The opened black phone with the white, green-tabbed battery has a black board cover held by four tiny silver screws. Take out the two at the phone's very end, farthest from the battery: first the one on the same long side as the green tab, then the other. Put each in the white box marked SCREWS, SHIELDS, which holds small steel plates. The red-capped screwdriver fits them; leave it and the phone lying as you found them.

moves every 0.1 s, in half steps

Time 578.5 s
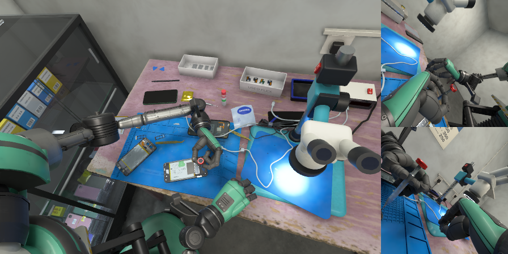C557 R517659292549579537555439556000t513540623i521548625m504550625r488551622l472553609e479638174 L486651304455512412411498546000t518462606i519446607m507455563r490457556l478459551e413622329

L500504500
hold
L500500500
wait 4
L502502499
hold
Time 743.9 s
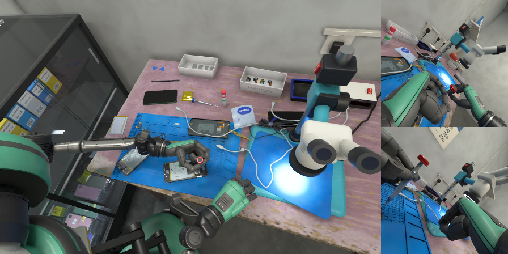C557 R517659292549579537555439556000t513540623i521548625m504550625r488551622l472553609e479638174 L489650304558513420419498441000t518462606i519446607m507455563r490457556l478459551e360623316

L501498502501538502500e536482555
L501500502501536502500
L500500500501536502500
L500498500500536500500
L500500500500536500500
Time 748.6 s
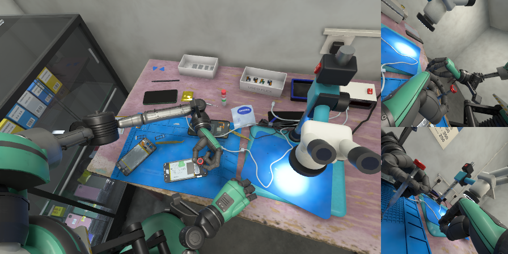C557 R517659292549579537555439556000t513540623i521548625m504550625r488551622l472553609e479638174 L486651303454514412411498546000t517462606i519446607m507455563r490457556l478459551e413621330

L500500500
hold
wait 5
L498500501
Ri500502500 L497500502
hold
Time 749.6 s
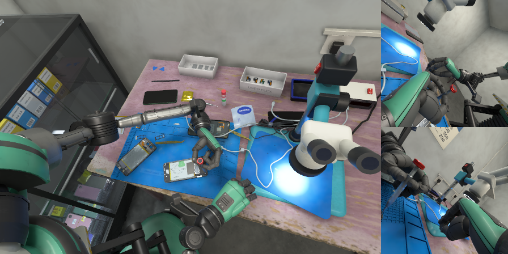C557 R517659292549579537555439556000t513540623i521548625m504550625r488551622l472553609e479638174 L486652304454514412411498546000t517462606i519446607m507455563r490457556l478459551e413621330

L498500501
L498500501
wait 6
L500500500
hold
L500502500
Ri501503500
Ri501503500
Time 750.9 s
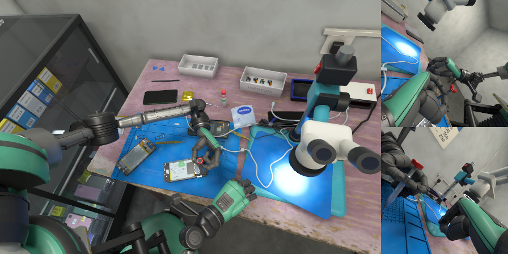C557 R517659292549579537555439556000t513540623i521548625m504550625r488551622l472553609e479638174 L486652304454514412411498546000t517462606i519446607m507455563r490457556l478459551e413621330

Ri501503500 L500502500
Ri500503500
Ri500503500 L499504498
L500504497
L502506496
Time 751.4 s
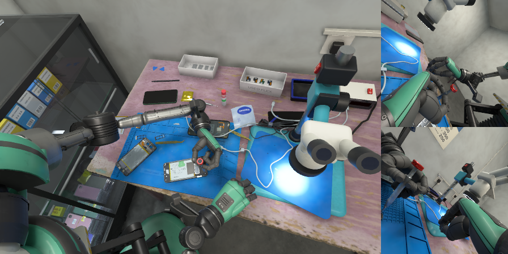C557 R517659292549579537555439556000t513540623i521548625m504550625r488551622l472553609e479638174 L486652304455514412411498546000t518462606i519446607m507455563r490457556l478459551e413622330

hold
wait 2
L500502500
L500498500
L500496500
L497496500
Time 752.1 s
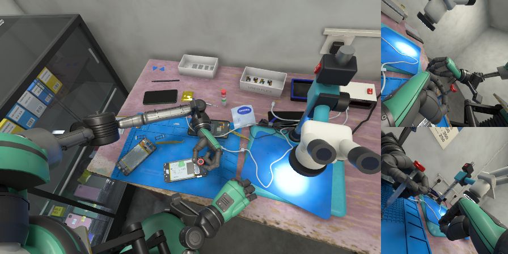C557 R517660292549579537555439556000t513540623i521548625m504550625r488551622l472553609e479638174 L486652303454514412411498546000t518462605i519446607m507455563r490457556l478459551e413622330

L496496501
hold
hold
Ri500502500
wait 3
L498500501
L498502504
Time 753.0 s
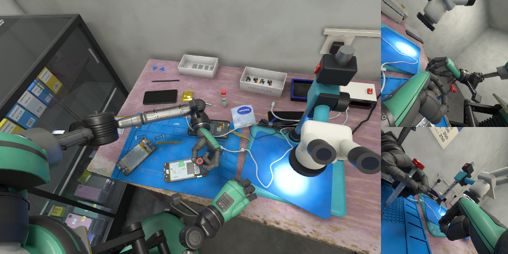C557 R517659292549579537555439556000t513540623i521548625m504550625r488551622l472553609e479638174 L485652304454514412411498546000t518462605i519446607m507455563r490457556l478459551e412622330

hold
hold
Ri501503500 L500500500t503485491
Ri501503500 L500502500
hold
Ri500503500 L500504497
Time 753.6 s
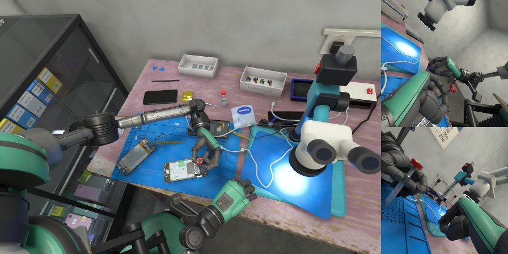C557 R517659292549579537555439556000t513540623i521548625m504550625r488551622l472553609e479638174 L485652304454514412411498546000t518462605i519446607m507455563r490457556l478459551e413622330

Ri500503500 L502504496
L505506497
hold
hold
hold
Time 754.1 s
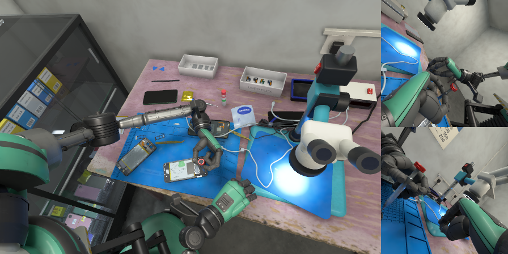C557 R517659292549579537555439556000t513540623i521548625m504550625r488551622l472553609e479638174 L486653303454514412411498546000t519462605i519446607m507455563r490457556l478459551e414622329

L497504500500492500500
L497504500500484500500e464502508
L498504501498476501500
L498504501498472501500
L497504500500470500500
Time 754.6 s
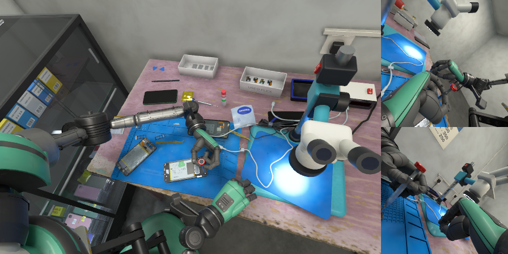C557 R517659292549579537555439556000t513540623i521548625m504550625r488551622l472553609e479638174 L487653303469514406405498531000t519462605i519446607m507455563r490457556l478459551e404622331

L497504500500470500500
L498504501498470501500
L498504501498470501500
L498504501500470500500
Ri500502500 L497504500500468500500e445494495
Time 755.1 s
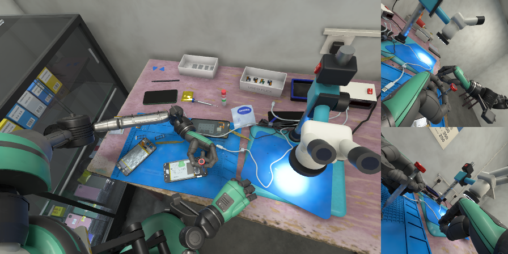C557 R517659292549579537555439556000t513540623i521548625m504550625r488551622l472553609e479638174 L488653303496514401400498504000t519462605i519446607m507455563r490457556l478459551e389623330

L497504500498468501500
L497504500498470501500
L497504500500470500500
L497504500500470500500
L497504500499470498500
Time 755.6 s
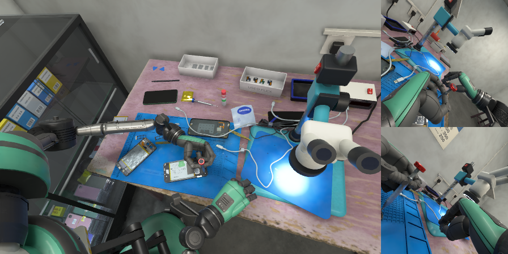C557 R517659292549579537555439556000t513540623i521548625m504550625r488551622l472553609e479638174 L488653304523514404403498476000t519462605i519446607m507455563r490457556l478459551e376621327

L499504498499470498500
L499504498498470501500
Ri501503500 L499504498498470501500
Ri501503500 L499504498499468498500
L497504500499468498500e466518451
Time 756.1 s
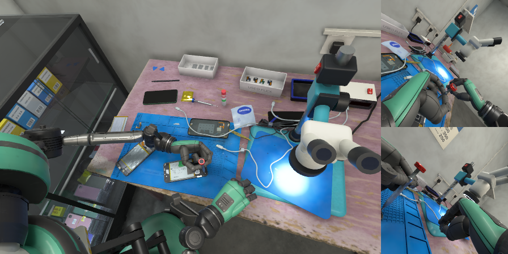C557 R517659292549579537555439556000t513540623i521548625m504550625r488551622l472553609e479638174 L489653304549514414413498450000t519462605i519446607m507455563r490457556l478459551e366623320

Ri500503500 L497504500500470500500
Ri500503500 L498504501500470500500
L500504500500470500500
L500504500497468500500t501485493
L497504500497468500500
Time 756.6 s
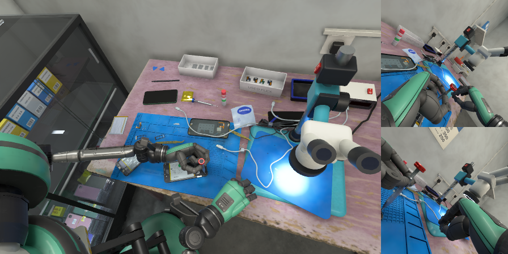C557 R517659292549579537555439556000t513540623i521548625m504550625r488551622l472553609e479638174 L490653305571514431431498428000t519462605i519446607m507455563r490457556l478459551e359627307

L497504500500470500500
L499504498500470500500
L500504500500468500500
L498504501500468500500
L498504501500470500500
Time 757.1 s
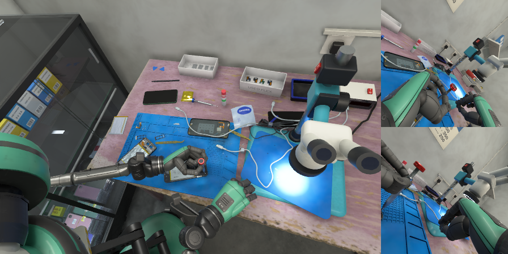C557 R517659292549579537555439556000t513540623i521548625m504550625r488551622l472553609e479638174 L490653305588514454453499412000t519462606i519446607m507455563r490457556l478459551e357632288

L498504501499470498500
L500502500499470498500
L499502498498474501500
L499502498498480501500
Ri500502500 L498504501500488500500
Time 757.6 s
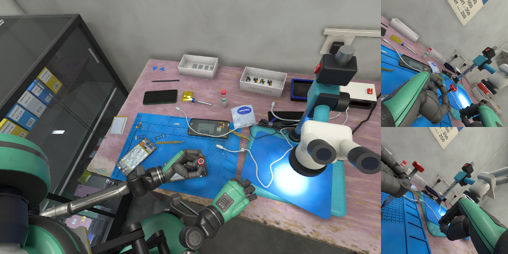C557 R517659292549579537555439556000t513540623i521548625m504550625r488551622l472553609e479638174 L490654306596514476476498403000t519462606i519446607m507455563r490457556l478459551e362634263

hold
hold
hold
L500500500
L500496500
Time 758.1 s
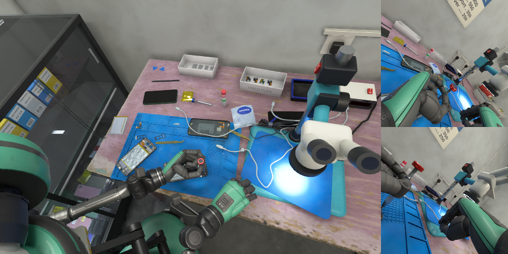C557 R517659292549579537555439556000t513540623i521548625m504550625r488551622l472553609e479638174 L490653306596514478478498403000t519462606i519446607m507455563r490457556l478459551e363634260

L500492500
Ri501503500 L500488500500502500500
Ri501503500 L500488500500510500500
L501488502500518500500
Ri500503500 L501490502500526500500t502485491
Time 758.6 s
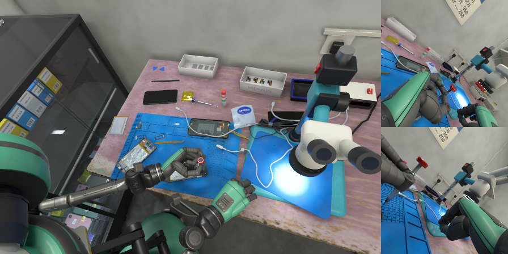C557 R517659292549579537555439556000t513540623i521548625m504550625r488551622l472553609e479638174 L490651306594514469469498405000t518462606i519446607m507455563r490457556l478459551e358633272

L500492500500534500500
L500496500500538500500
L500498500500536500500
L501498502500536500500
L500500500500538500500
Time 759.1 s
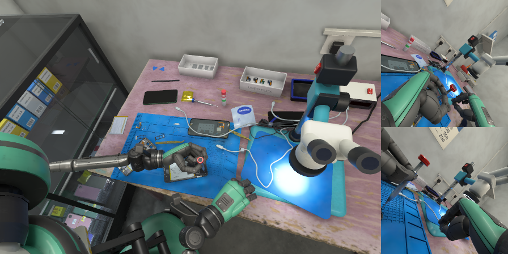C557 R517659292549579537555439556000t513540623i521548625m504550625r488551622l472553609e479638174 L489650305578514439438498421000t518462606i519446607m507455563r490457556l478459551e356627302

L498500501500538500500e516472579
L500498503501536502500
L501498502501536502500e527484552
L500500500500536500500
L500502500501536502500
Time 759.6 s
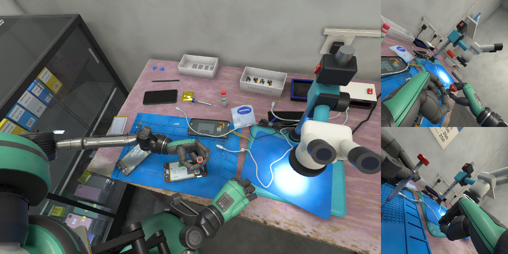C557 R517659292549579537555439556000t513540623i521548625m504550625r488551622l472553609e479638174 L488650304553513416415498447000t518462606i519446607m507455563r490457556l478459551e362622318

L500500500501538502500
L501498502501538502500
L501500502500536500500
L501500502500536500500
L500498500501536502500
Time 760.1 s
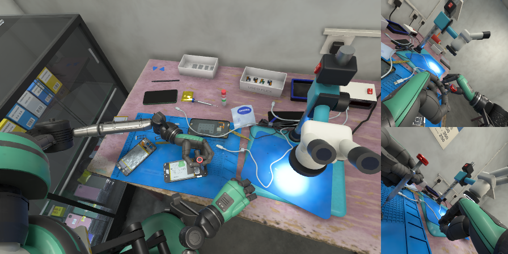C557 R517659292549579537555439556000t513540623i521548625m504550625r488551622l472553609e479638174 L487650304520514403402498479000t518462606i519446607m507455563r490457556l478459551e374622327

L500498500501536502500
L500500500500536500500
L500500500500536500500
L502498499501536502500
L502498499501538502500
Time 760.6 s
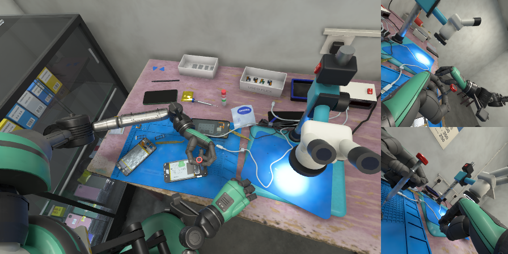C557 R517659292549579537555439556000t513540623i521548625m504550625r488551622l472553609e479638174 L486649304486513402401498514000t518462606i519446607m507455563r490457556l478459551e390623330

L502498499500538500500
L500500500500536500500
Ri500502500 L500500500501534502500
L500500500503528500500
L502502499502520499500
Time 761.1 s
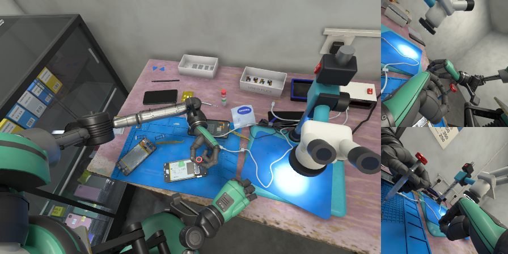C557 R517660292549579537556439556000t513540623i521548625m504550625r488551622l472553609e479638174 L485650304457514411410498543000t518462606i519446607m507455563r490457556l478459551e408622330

L500506497500510500500
L499508498500504500500
L500506500
hold
L500500500
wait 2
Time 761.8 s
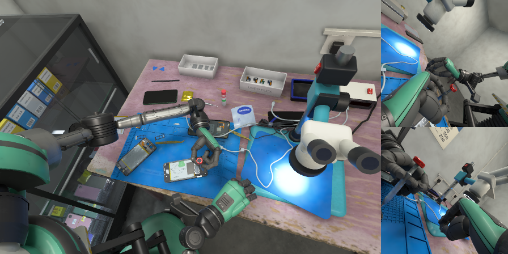C557 R517659292549579537555439556000t513540623i521548625m504550625r488551622l472553609e479638174 L485651304455514412411498546000t518462606i519446607m507455563r490457556l478459551e412622329

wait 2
L500500500
Ri501503500 L502502499
Ri501503500 L504502499
Ri501503500
Ri500503500 L502500499
